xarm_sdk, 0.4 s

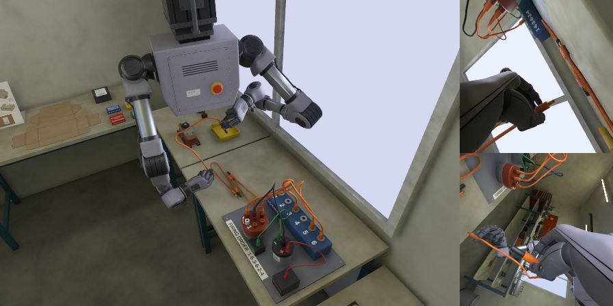R 76 -102 1169, 16 90 -40, -98 18 0, 9, tips 15 38 124, 22 64 126, 5 61 125, -12 42 56, -28 40 51. L 29 6 934, 81 -59 4, 58 78 -25, 13, tips 15 -32 124, 22 -62 125, 5 -59 126, -11 -40 66, -27 -38 59. Base. Camera -1092 175 1983, 75 -19 -64, -29 -95 -6
right.set_servo_cartesian([75.7, -101.7, 1168.6, 179.4, 66.7, -100.8])
right.set_gripper_position(77)
right.move_thumb(14.6, 38.4, 124.0)
right.move_index(21.9, 63.5, 125.6)
right.move_middle(5.0, 60.7, 125.3)
right.move_ring(-11.7, 42.0, 55.7)
right.move_little(-27.6, 39.5, 51.3)
left.set_servo_cartesian([28.8, 5.7, 933.9, -80.6, 75.5, -116.8])
left.set_gripper_position(114)
left.move_thumb(15.4, -32.5, 124.2)
left.move_index(21.8, -61.8, 125.1)
left.move_middle(5.0, -58.9, 125.6)
left.move_ring(-11.3, -40.2, 65.8)
left.move_little(-27.1, -37.9, 59.3)
base.move(0.0, 0.0, 0.0)

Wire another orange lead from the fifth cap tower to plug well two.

right.set_servo_cartesian([75.7, -101.7, 1168.7, 179.3, 66.8, -100.9])
right.set_gripper_position(0)
right.move_thumb(19.2, 71.1, 107.5)
right.move_index(20.0, 45.5, 119.2)
right.move_middle(5.0, 43.8, 117.1)
right.move_ring(-11.6, 42.1, 55.6)
right.move_little(-27.4, 39.6, 51.2)
left.set_servo_cartesian([28.7, 5.7, 934.0, -80.6, 75.5, -116.8])
left.set_gripper_position(0)
left.move_thumb(15.4, -36.2, 123.4)
left.move_index(21.7, -56.4, 125.2)
left.move_middle(5.0, -54.2, 124.6)
left.move_ring(-11.6, -40.4, 65.2)
left.move_little(-27.5, -38.0, 58.7)
base.move(0.2, 0.0, 0.0)
